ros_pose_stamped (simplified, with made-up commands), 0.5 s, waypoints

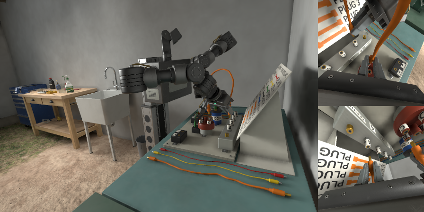R 550 -184 974, 23 67 -71, -94 33 0, 14. L 435 -159 974, 46 -53 -71, -76 -65 0, 14. Base. Camera 832 -958 1237, -66 70 -26, 74 67 -9
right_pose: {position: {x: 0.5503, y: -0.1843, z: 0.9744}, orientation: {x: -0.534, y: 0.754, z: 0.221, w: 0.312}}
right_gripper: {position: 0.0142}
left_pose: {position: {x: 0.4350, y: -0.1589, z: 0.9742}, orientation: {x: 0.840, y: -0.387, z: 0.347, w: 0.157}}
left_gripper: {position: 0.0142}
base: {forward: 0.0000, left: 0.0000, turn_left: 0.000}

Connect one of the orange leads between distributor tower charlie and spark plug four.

right_pose: {position: {x: 0.5498, y: -0.1846, z: 0.9524}, orientation: {x: -0.534, y: 0.754, z: 0.220, w: 0.313}}
right_gripper: {position: 0.0003}
left_pose: {position: {x: 0.4346, y: -0.1589, z: 0.9523}, orientation: {x: 0.840, y: -0.387, z: 0.347, w: 0.157}}
left_gripper: {position: 0.0003}
base: {forward: -0.0001, left: 0.0000, turn_left: 0.000}
